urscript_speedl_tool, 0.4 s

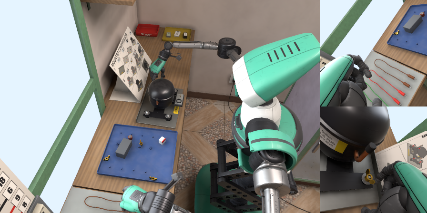R -12 983 1149, 0 100 -1, -70 0 -71, 33, tips 15 16 124, 14 84 125, 6 44 74, -10 40 66, -21 39 59. L -71 811 315, -1 100 1, 80 2 -60, 27, tips 16 -18 106, 17 -76 107, 6 -43 74, -10 -40 66, -21 -39 59. Base. Camera 1848, 0 73 69, 100 0 0

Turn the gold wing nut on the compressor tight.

speedl(in_tool([0.063, 0.010, 0.001, 0.00, 0.00, 0.00]), a=5) # right
rq_move(179) # right
set_thumb([0.000, 0.000, 0.000]) # right
set_index([0.002, -0.011, 0.000]) # right
set_middle([0.000, 0.000, 0.000]) # right
set_ring([0.000, 0.000, 0.000]) # right
set_little([0.000, 0.000, 0.000]) # right
speedl(in_tool([0.000, 0.000, 0.000, 0.00, 0.00, 0.00]), a=5) # left
rq_move(184) # left
set_thumb([0.000, 0.000, 0.000]) # left
set_index([0.000, 0.000, 0.000]) # left
set_middle([0.000, 0.000, 0.000]) # left
set_ring([0.000, 0.000, 0.000]) # left
set_little([0.000, 0.000, 0.000]) # left
set_base([0.000, 0.000, 0.000])
